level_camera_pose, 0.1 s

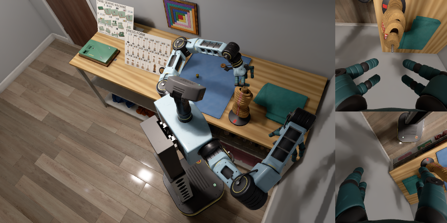R 334 1013 396, 0 100 0, -50 0 87, 112, tips 19 -66 131, 19 66 131, -19 66 131, -19 -66 131. L 259 1108 800, 43 86 -28, 51 3 86, 43, tips 19 28 113, 19 -31 116, -19 -30 115, -19 29 114. Base. Camera 1504, -14 85 51, 99 16 0
R584753349500600500450500587112t500500500i500500500m500500500r500500500 L565777450543586472551503586043t500500500i500500500m500500500r500500500 B500500500

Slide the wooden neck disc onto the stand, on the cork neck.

L565777450543586472551503586036t500498498i500505494m500504496r500498496
